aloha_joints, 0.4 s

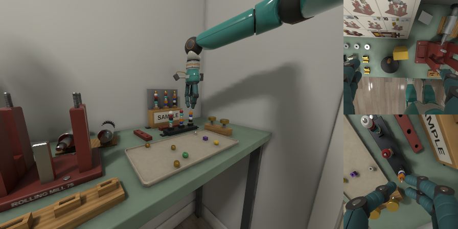R joints 131 89 -107 88 108 -81 47, 542 -414 895, 0 0 -100, 90 -43 1, 13, tips 0 -16 146, 12 15 147, -12 14 146. L joints 151 73 -97 89 -60 100 -43, 509 225 1079, 0 0 -100, 0 -100 0, 126, tips 0 75 145, 12 -74 147, -12 -74 147. Torso joints 366. Base. Head -34 10. Camera 170 -52 944, 81 -55 -18, -56 -83 0
[2.636, 1.280, -1.691, 1.561, -1.039, 1.753, -0.752, 1.00, 0.000, 0.075, 0.145, 0.012, -0.074, 0.147, -0.012, -0.074, 0.147, 2.285, 1.559, -1.860, 1.531, 1.890, -1.412, 0.823, 0.10, 0.000, -0.016, 0.146, 0.012, 0.015, 0.147, -0.012, 0.014, 0.146, 0.366, 0.000, 0.000, 0.000, -0.599, 0.183]

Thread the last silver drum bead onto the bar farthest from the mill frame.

[2.636, 1.280, -1.691, 1.561, -1.040, 1.753, -0.752, 1.00, 0.000, 0.075, 0.145, 0.012, -0.074, 0.147, -0.012, -0.074, 0.147, 2.307, 1.612, -1.852, 1.656, 1.877, -1.425, 1.172, 0.10, 0.000, -0.015, 0.146, 0.012, 0.015, 0.146, -0.012, 0.014, 0.147, 0.366, 0.000, 0.000, 0.000, -0.598, 0.183]
